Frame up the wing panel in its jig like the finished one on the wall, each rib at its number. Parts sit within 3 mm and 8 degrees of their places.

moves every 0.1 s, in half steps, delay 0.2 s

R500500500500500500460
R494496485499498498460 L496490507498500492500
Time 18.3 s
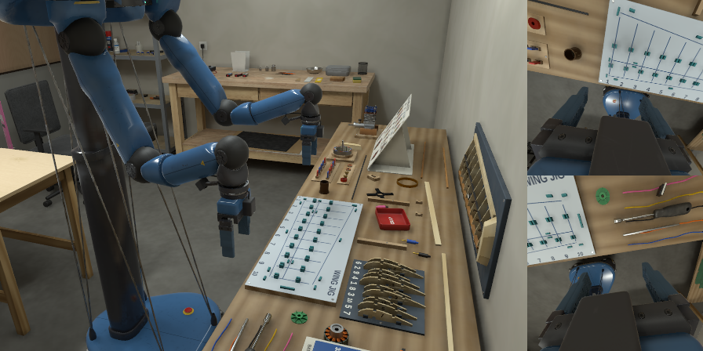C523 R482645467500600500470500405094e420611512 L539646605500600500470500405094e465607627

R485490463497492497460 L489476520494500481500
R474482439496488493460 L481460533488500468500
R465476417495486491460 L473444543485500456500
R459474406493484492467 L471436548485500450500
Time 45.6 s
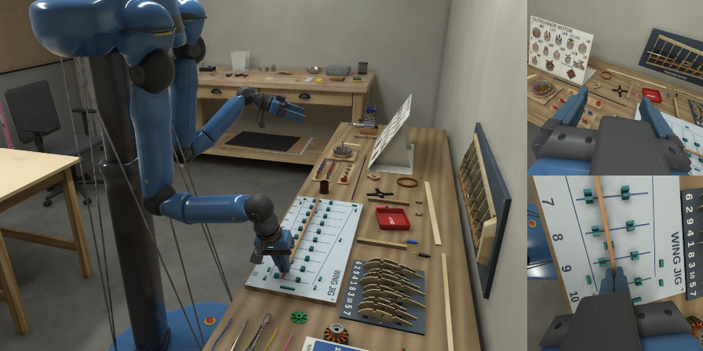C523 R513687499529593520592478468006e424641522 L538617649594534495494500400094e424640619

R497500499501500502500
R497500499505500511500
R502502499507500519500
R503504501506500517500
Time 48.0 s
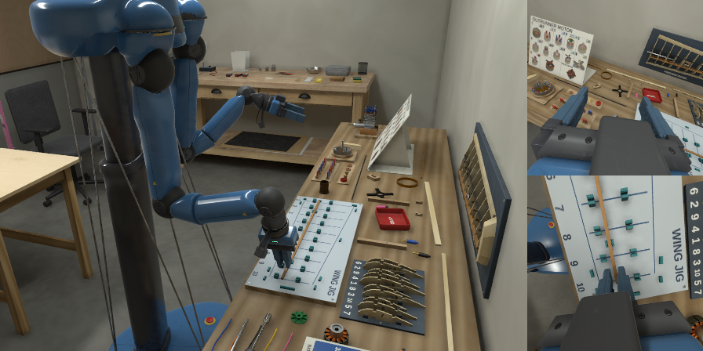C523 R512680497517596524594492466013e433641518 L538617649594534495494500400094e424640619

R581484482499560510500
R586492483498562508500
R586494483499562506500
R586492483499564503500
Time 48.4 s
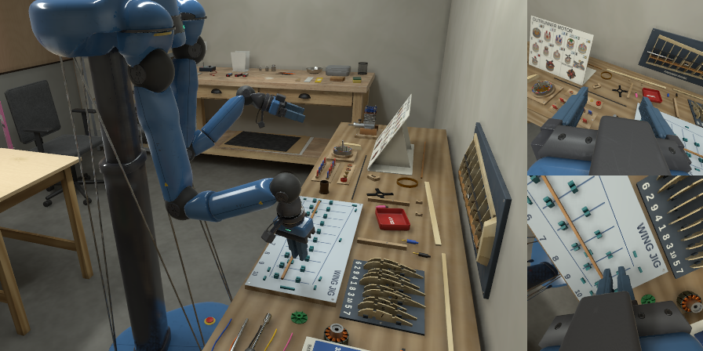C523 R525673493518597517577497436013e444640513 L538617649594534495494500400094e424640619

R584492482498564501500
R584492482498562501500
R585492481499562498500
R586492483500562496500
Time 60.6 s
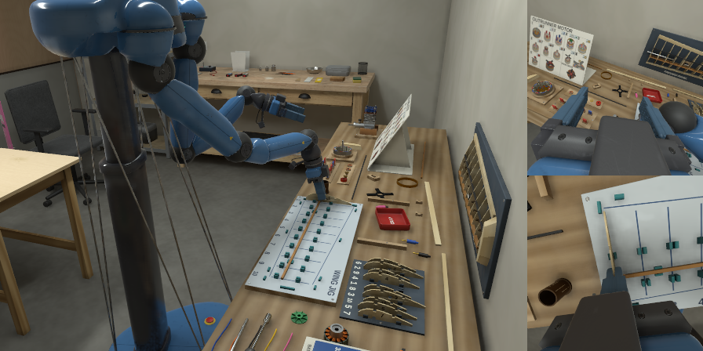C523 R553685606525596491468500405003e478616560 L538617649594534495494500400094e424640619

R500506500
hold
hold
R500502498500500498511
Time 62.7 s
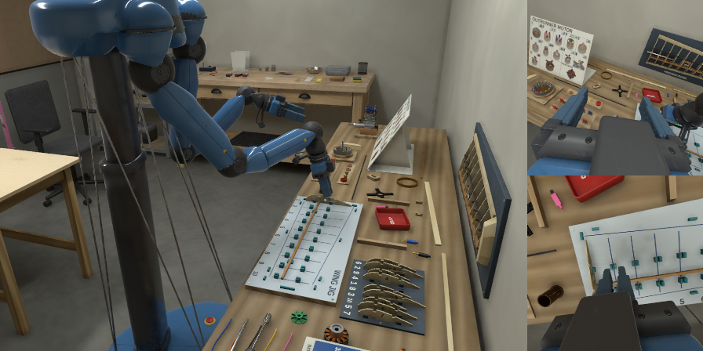C523 R556673586526596492468500405014e474624549 L538617649594534495494500400094e424640619

R526494402
R526496402
R526496402
R528494402
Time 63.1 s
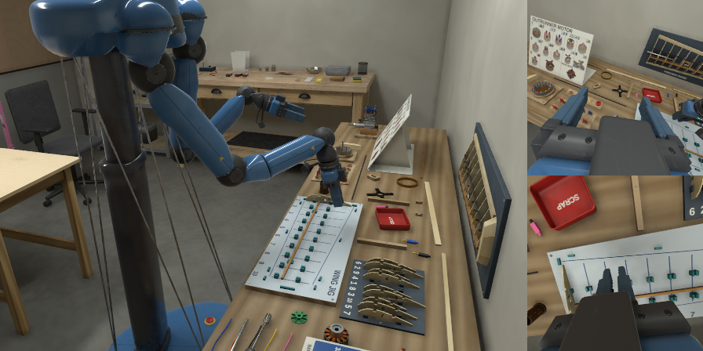C523 R562672564525597491468499405014e474627539 L538617649594534495494500400094e424640619

R526494402
R526494404
R526494404
R526494402
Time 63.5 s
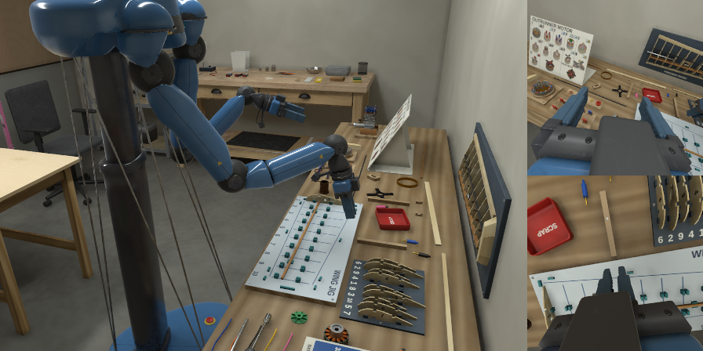C523 R568671542525597491468500405014e476628531 L538617649594534495494500400094e424640619

R528496402500500500500
R528498402
R528504404
R528510410
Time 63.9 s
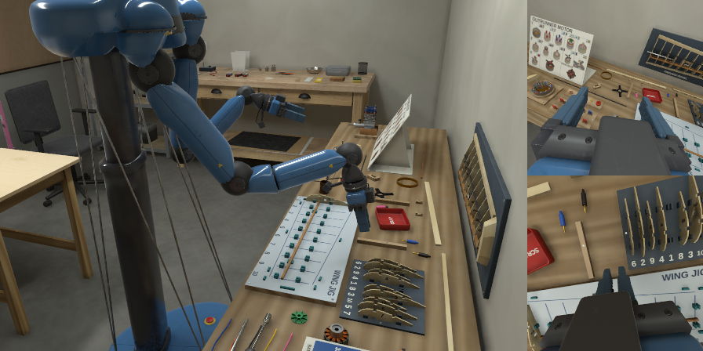C523 R574670521525597491468500405014e480626522 L538617649594534495494500400094e424640619

R524522430
R519530455
R513530479
R508522494
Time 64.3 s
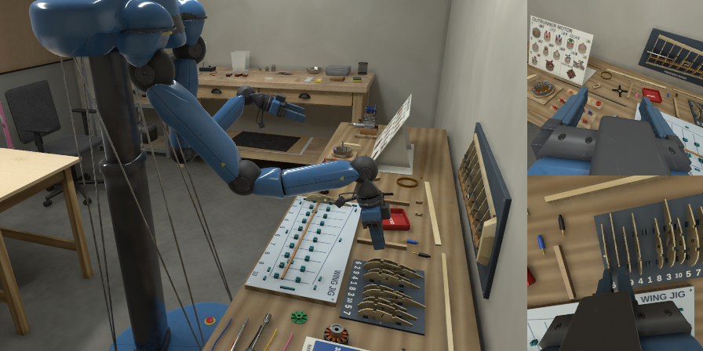C523 R580674503524597491468500405014e485622515 L538617649594534495494500400094e424640619

R502514500
hold
hold
hold
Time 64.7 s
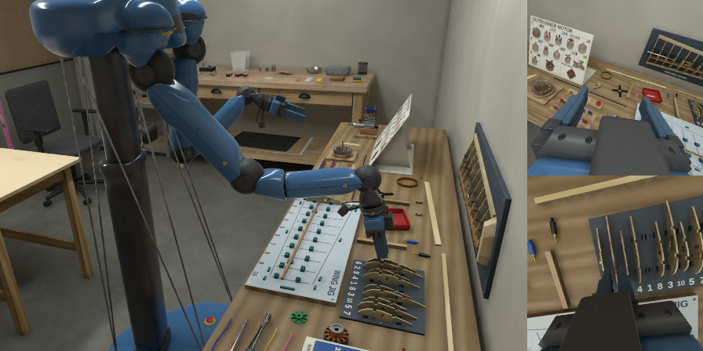C523 R581678501525597491468499405014e487621514 L538617649594534495494500400094e424640619

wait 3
R504516500
R508532499502502500500
R510538497
R510536495500500500500
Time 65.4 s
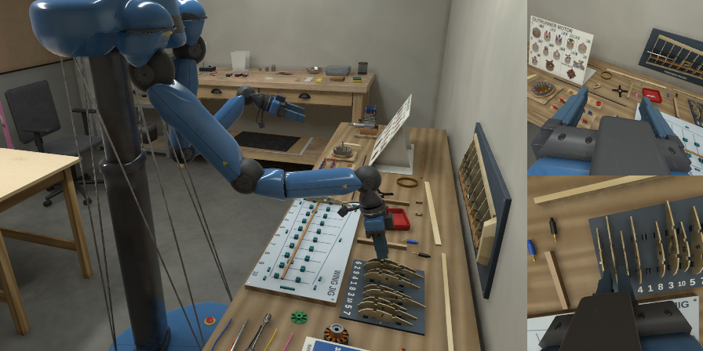C523 R582681501525597491468500405014e488620513 L538617649594534495494500400094e424640619

R506530498
R506520498
hold
hold
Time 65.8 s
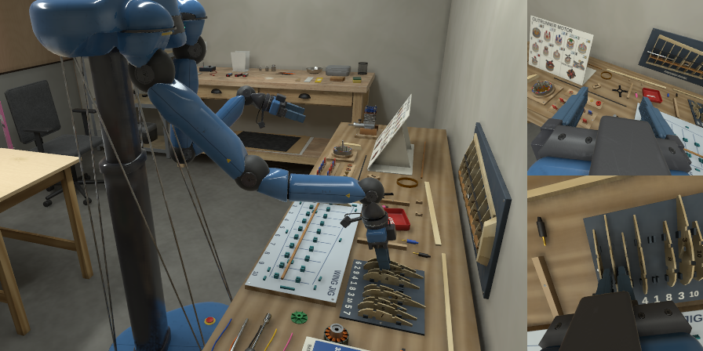C523 R584688501524597492468500405014e491618513 L538617649594534495494500400094e424640619

hold
R498500500500500500486
hold
hold
hold
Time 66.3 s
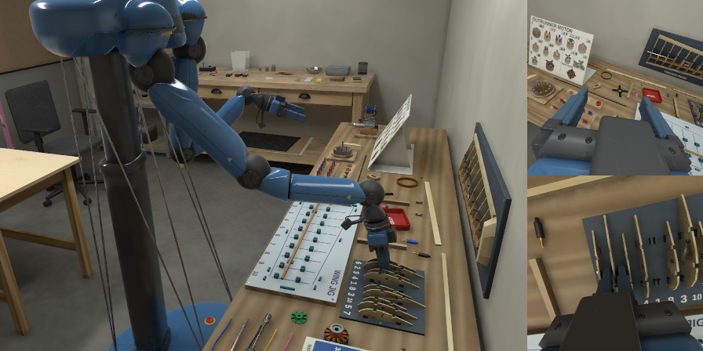C523 R584689500525597492468500405014e491617513 L538617649594534495494500400094e424640619

hold
hold
hold
R500500500
hold
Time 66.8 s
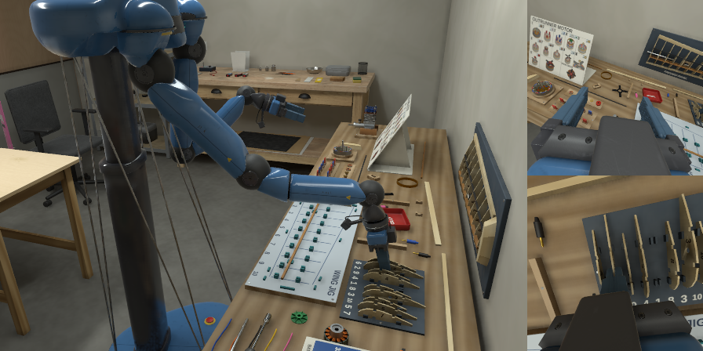C523 R584689500525597492468500405003e491617513 L538617649594534495494500400094e424640619

hold
R500478500
R500456502
R498442506
R493438516
R483448545
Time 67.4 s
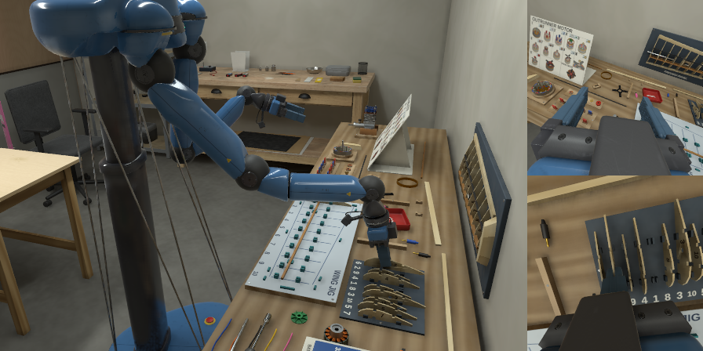C523 R584684501525597492468500405003e490618513 L538617649594534495494500400094e424640619

R471466576
R464482594
R462490599
R462494601
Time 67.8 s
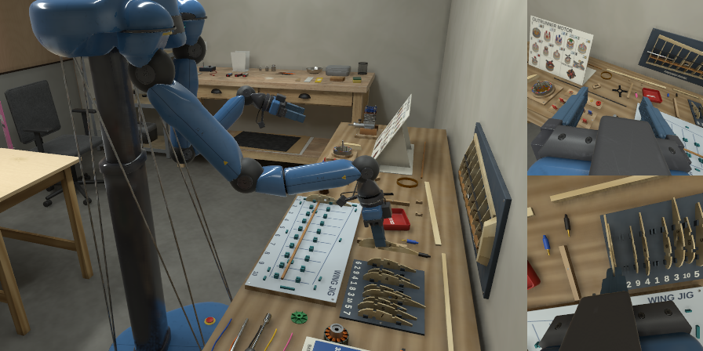C523 R580673510525596492468500405003e486622517 L538617649594534495494500400094e424640619

R462496601
R462498601
R462498601
R462496599
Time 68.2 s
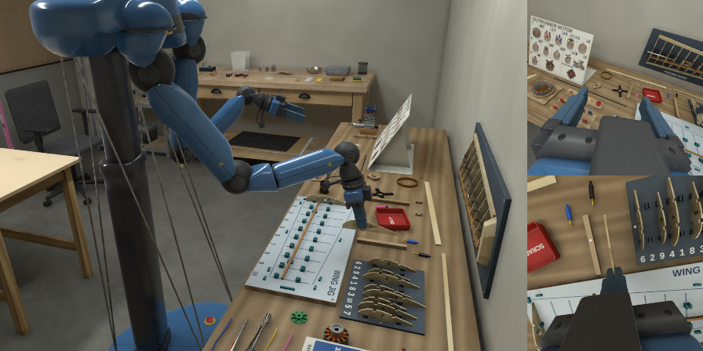C523 R572671533525596491468500405003e479627526 L538617649594534495494500400094e424640619

R462498599
R462498601
R462496601
R462496601
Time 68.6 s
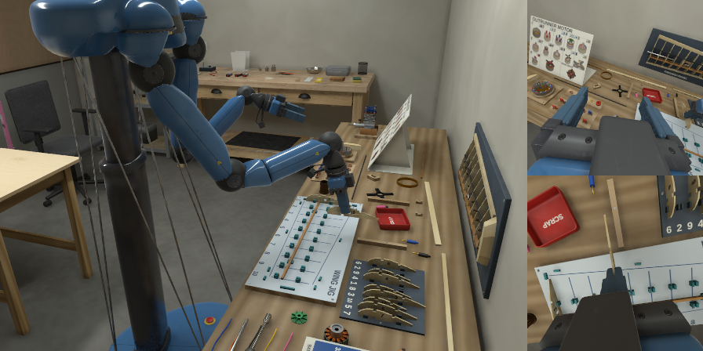C523 R563671555525596491467500405003e474628534 L538617649594534495494500400094e424640619

R462500601
R462506599
R466514592
R474530568
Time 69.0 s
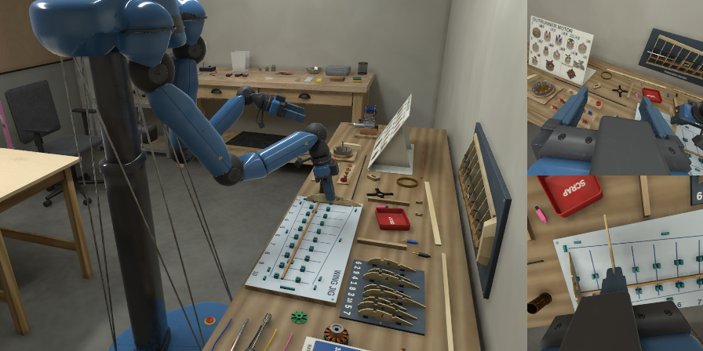C523 R554671577525596491468500405003e472627543 L538617649594534495494500400094e424640619

R484544539
R495542516
R500534502
R500520498
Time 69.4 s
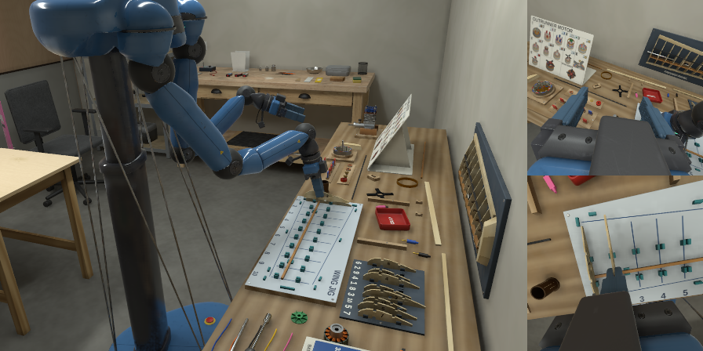C523 R548677593525597491467499405003e471626549 L538617650594534495494500400094e424640619

hold
hold
hold
hold
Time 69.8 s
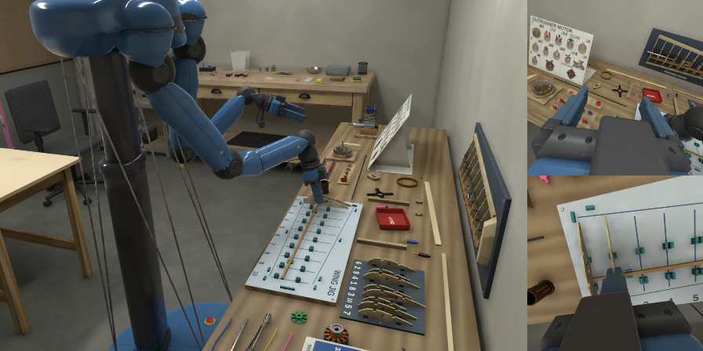C523 R548682593525597492468500405003e470626549 L538617649594534495494500400094e424640619

R500500500
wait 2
R500504500
R500510500
R500514500
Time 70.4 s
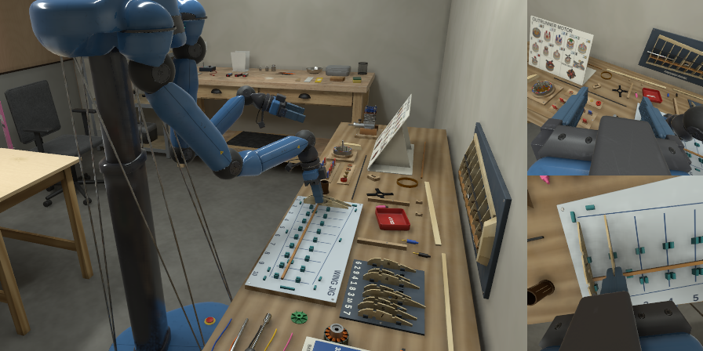C523 R548682593525597492468500405003e470626549 L538617649594534495494500400094e424640619

R500514500
R500516500
R500514500
R500508500
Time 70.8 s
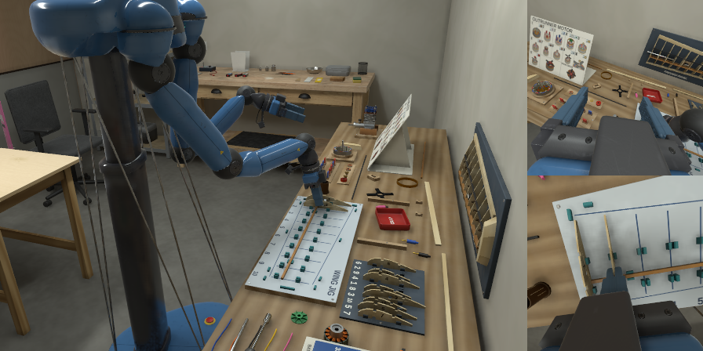C523 R548686593524597492468500405003e471626550 L538617649594534495494500400094e424640619

hold
hold
R500504500500500500511
hold
hold
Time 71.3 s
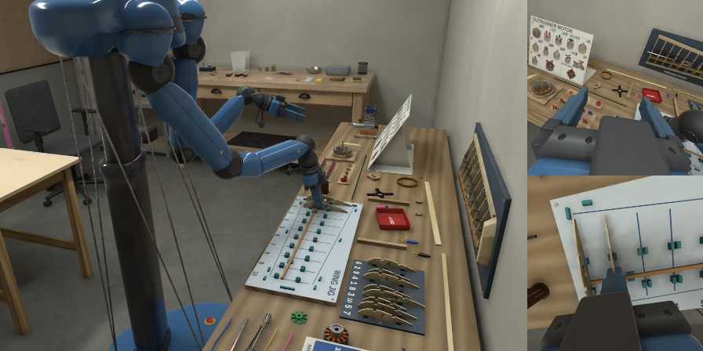C523 R548686593525597492468500405003e471625550 L538617649594534495494500400094e424640619

hold
R500498500
hold
hold
hold
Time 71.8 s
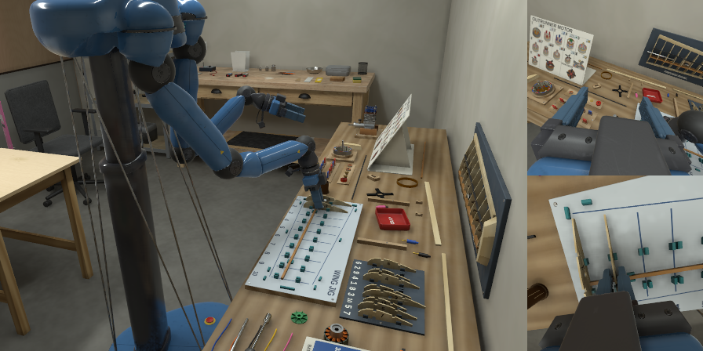C523 R548687593525597492468500405014e471626550 L538617649594534495494500400094e424640619

R496478500
R492456499
R493450486
R496456466
R506468436
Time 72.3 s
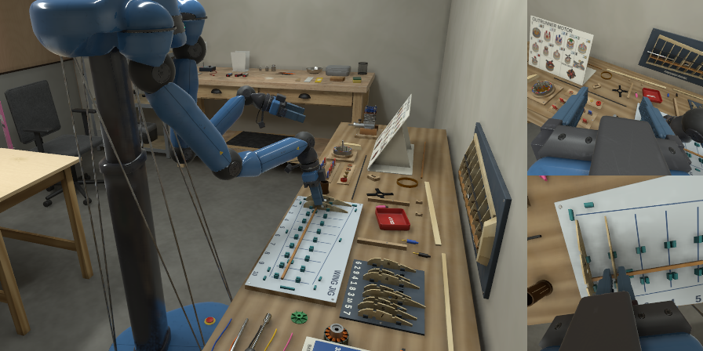C523 R548682593525597492468500405014e470626549 L538617649594534495494500400094e424640619

R514478411
R518486401
R520490399
R522494396
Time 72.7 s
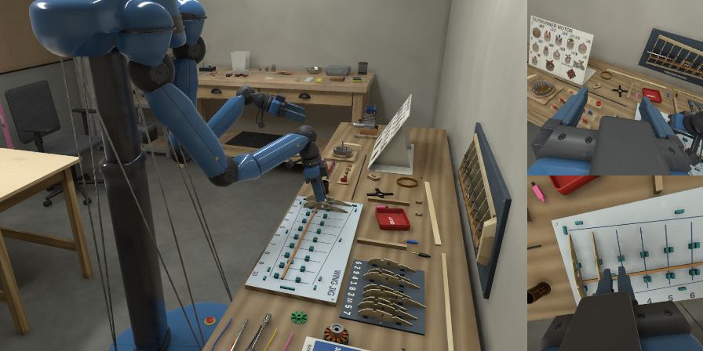C523 R549674580525597492468500405014e468630542 L538617649594534495494500400094e424640619

R520496399
R520496399
R522496398
R522494398
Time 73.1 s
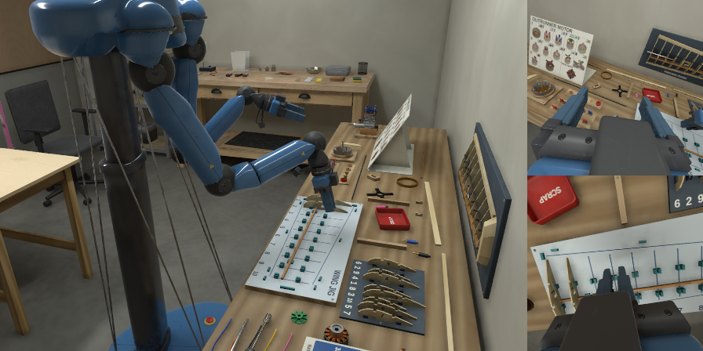C523 R553673557525597492468500405014e466632533 L538617649594534495494500400094e424640619

R522494398
R520496399
R520496399
R522494398
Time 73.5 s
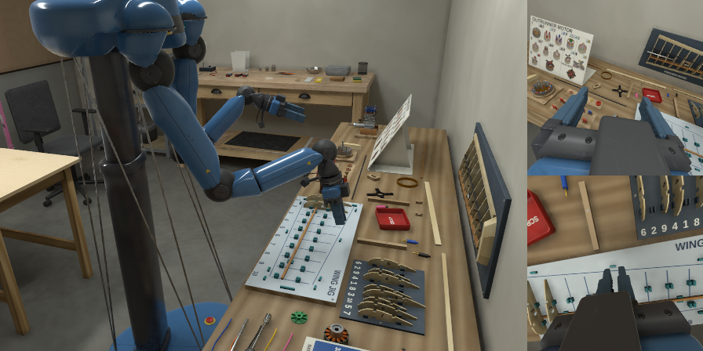C523 R558672534524597492468500405014e467633525 L538617649594534495494500400094e424640619

R522492398
R520494399
R520496399
R522496398
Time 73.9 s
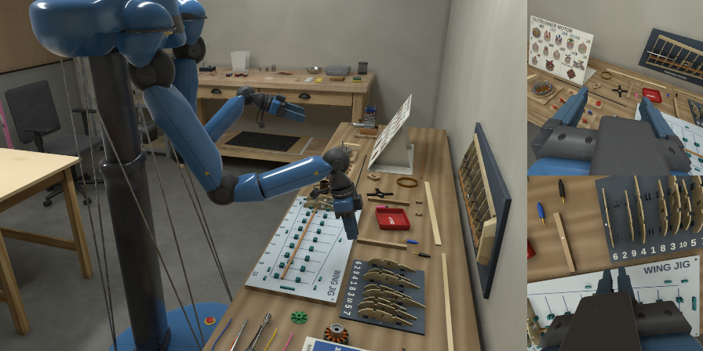C523 R563671512524597492468500405014e471631518 L538617649594534495494500400094e424640619

R522498398
R522504400
R522510404
R521520425
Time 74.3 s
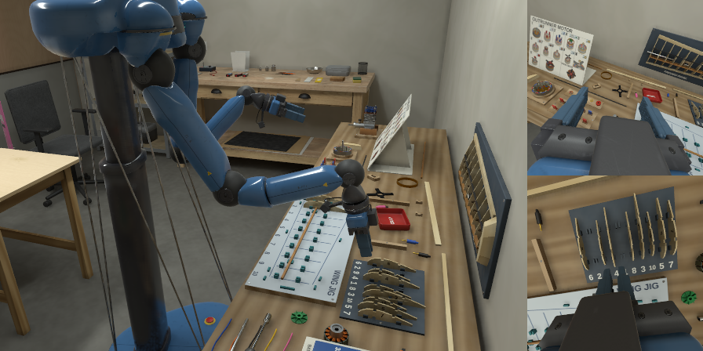C523 R569670486524597492468500405014e478626507 L538617649594534495494500400094e424640619

R519530451
R512530475
R506524494
R502512500
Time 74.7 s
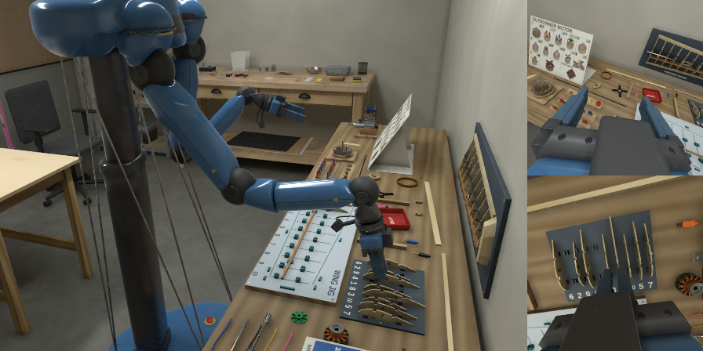C523 R573675472524597492468500405014e483622502 L538617649594534495494500400094e424640619

hold
hold
hold
hold
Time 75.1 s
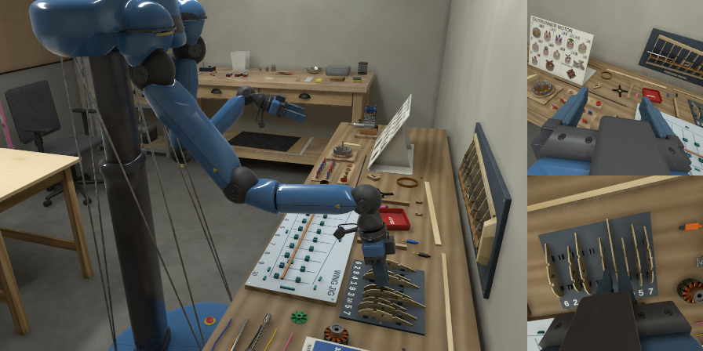C523 R574678471525597492468500405014e483622501 L538617649594534495494500400094e424640619

hold
R504516500
R508534498
R510540497
R510538497
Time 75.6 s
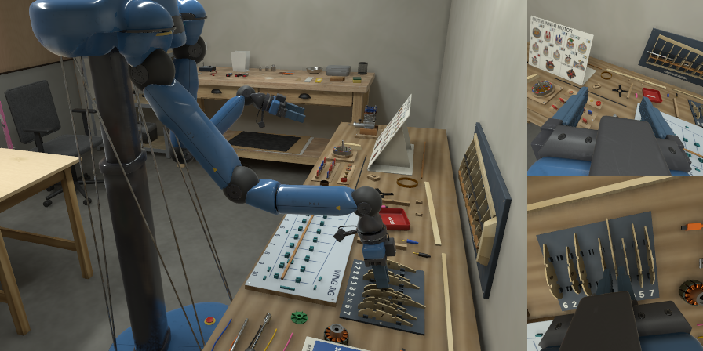C523 R575682471524597492468500405014e484621501 L538617649594534495494500400094e424640619

R508528498
R504520498
hold
R502500500
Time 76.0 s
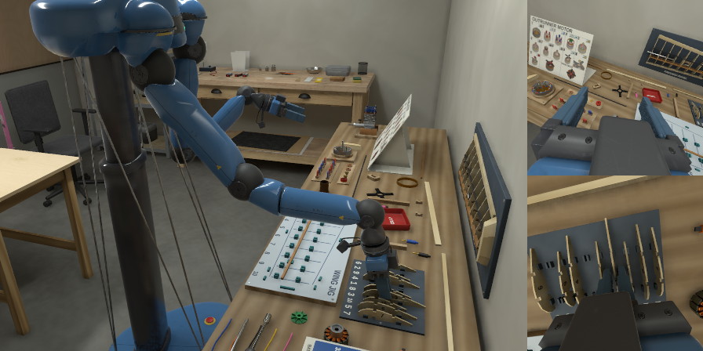C523 R576688470524597492468500405014e487619500 L538617649594534495494500400094e424640619

hold
R500500500500500500486
hold
hold
hold
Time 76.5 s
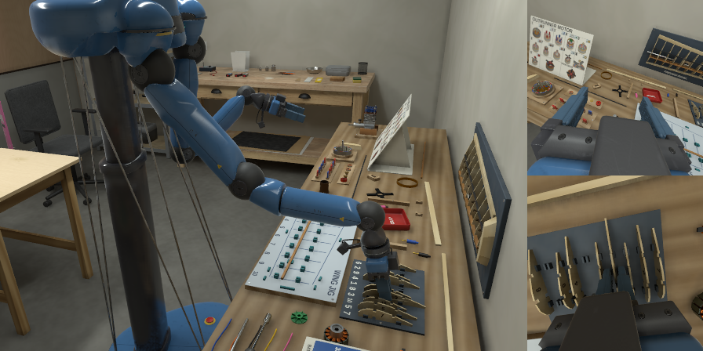C523 R577689470525597492468500405014e487618500 L538617649594534495494500400094e424640619

hold
hold
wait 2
R500480500
R500458500
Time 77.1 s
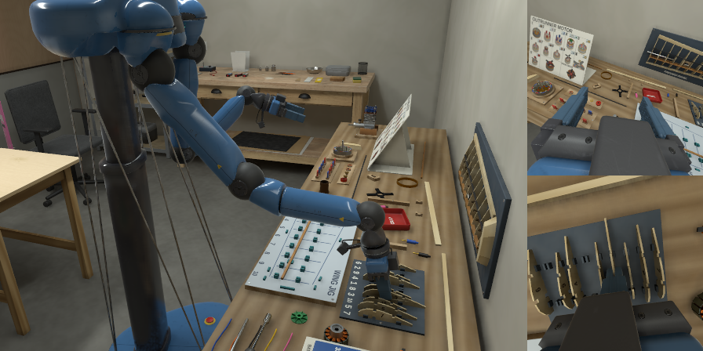C523 R577689470525597492468500405003e487618500 L538617649594534495494500400094e424640619

R498444504
R495440512
R488450539
R480466569
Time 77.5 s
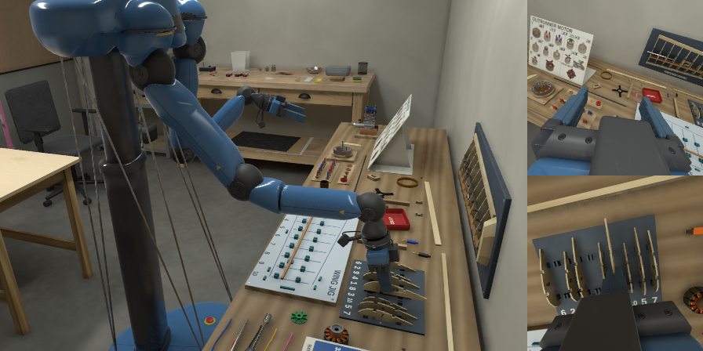C523 R576681470525597492468500405003e486620500 L538617649594534495494500400094e424640619

R475480588
R472488596
R472492598
R472496598
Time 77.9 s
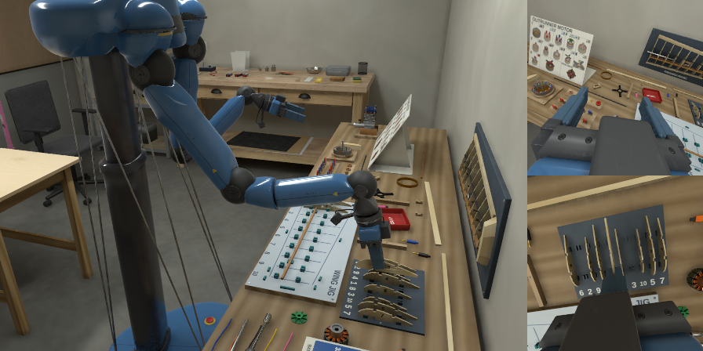C523 R573673484525596491468500405003e481625507 L538617649594534495494500400094e424640619

R472498598
R472498598
R472498598
R472498598
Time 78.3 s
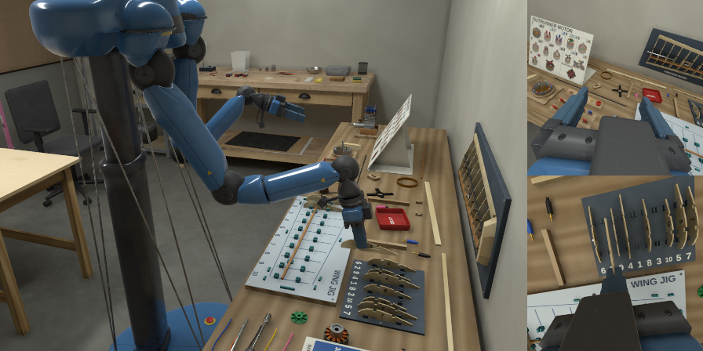C523 R565672508525597491468500405003e472631518 L538617649594534495494500400094e424640619

R472498600
R470498598
R472498596
R472498598
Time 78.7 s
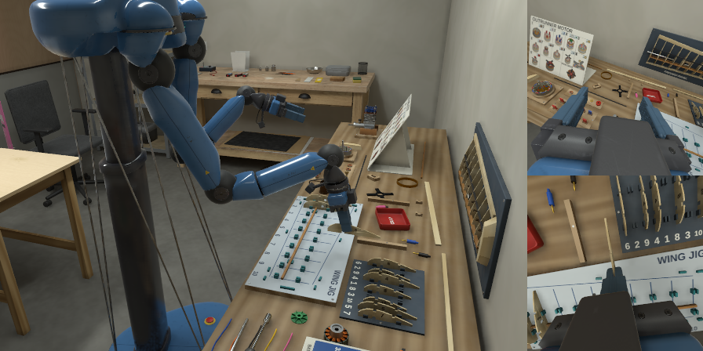C523 R560671528525597491468500405003e468633523 L538617649594534495494500400094e424640619

R472496598
R472498598
R472500598
R472502598
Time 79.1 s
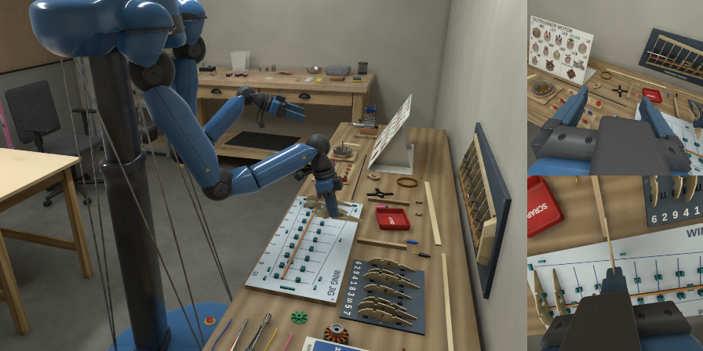C523 R552671552525596491468500405003e465633532 L538617649594534495494500400094e424640619

R472508596
R475516588
R484530561
R490542531
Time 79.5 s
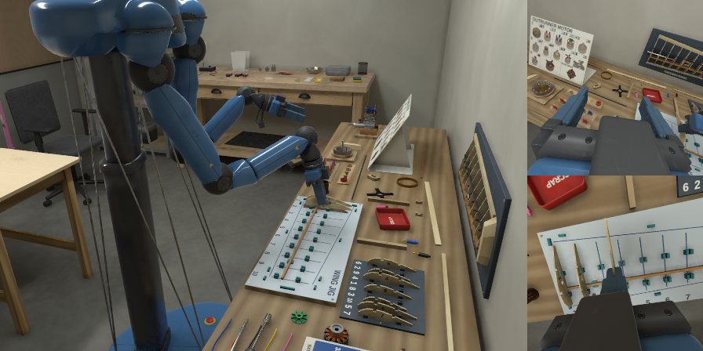C523 R547672571525597491467500405003e464632538 L538617649594534495494500400094e424640619

R497542512
R500532502
R500518500
hold
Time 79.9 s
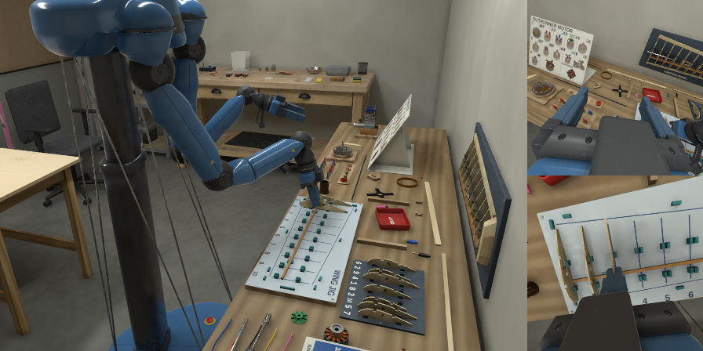C523 R544681581524597491468500405003e464632541 L538617649594534495494500400094e424640619

hold
hold
hold
hold
hold
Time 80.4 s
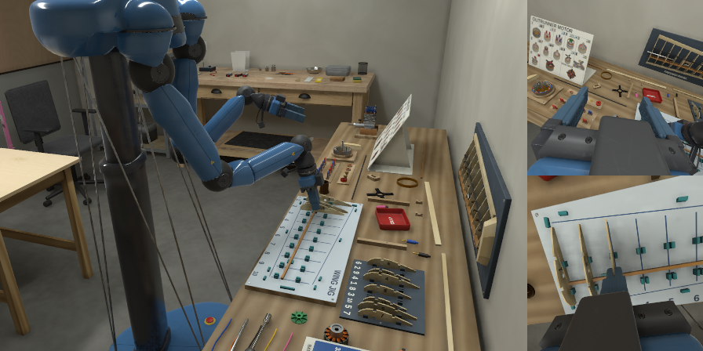C523 R544682581525597492468500405003e464632541 L538617649594534495494500400094e424640619

R500504498
R500510498
R500514498
R500514498
R500514500
R498514500
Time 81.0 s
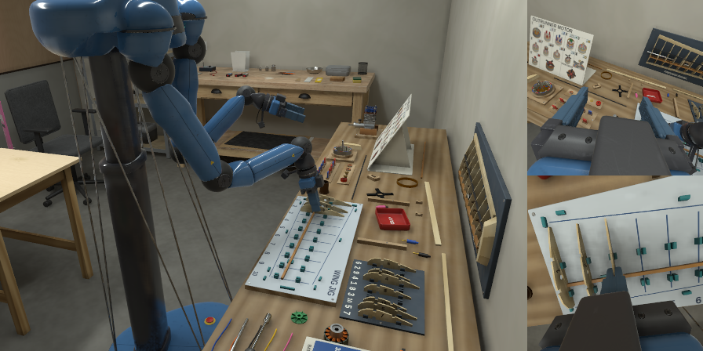C523 R544684580525597492468500405003e463632541 L538617649594534495494500400094e424640619

hold
R500502500
hold
hold
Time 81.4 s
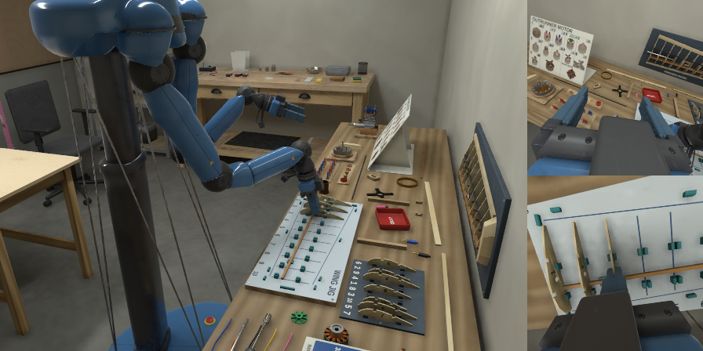C523 R544687580525597492468500405003e463632541 L538617649594534495494500400094e424640619

R500500500500498500511
hold
hold
hold
hold
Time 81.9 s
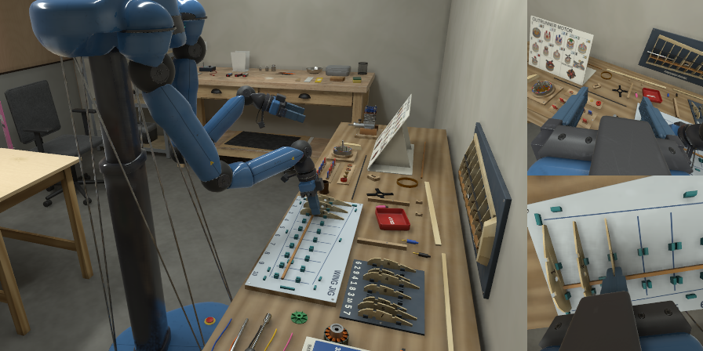C523 R544687580525597492468500405003e463632541 L538617649594534495494500400094e424640619

hold
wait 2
R496476500
R492452501500502500500
R489446487502506500500
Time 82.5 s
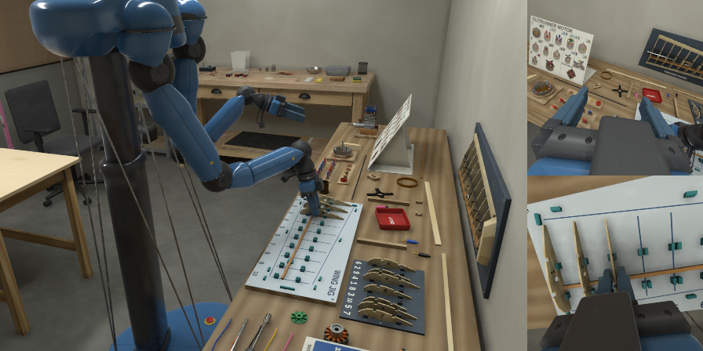C523 R544686580524597492468500405014e463632541 L538617649594534495494500400094e424640619

R490454467504512502500
R494470434506522504500
R498486408508530505500
R501496396510532507500
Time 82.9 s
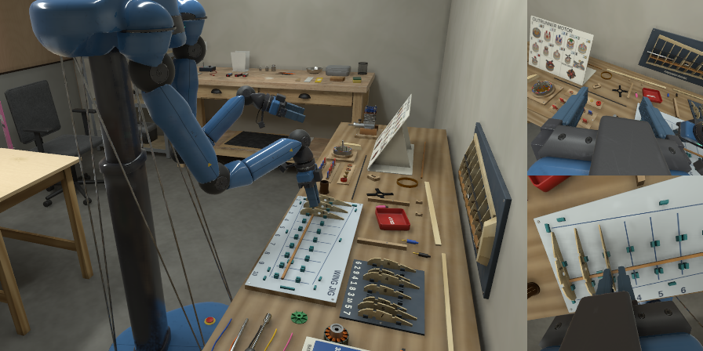C523 R542675575524597492462502408014e462633539 L538617649594534495494500400094e424640619

R503496394508532507500
R501492394508534507500
R499490396508534505500
R499488396506534506500
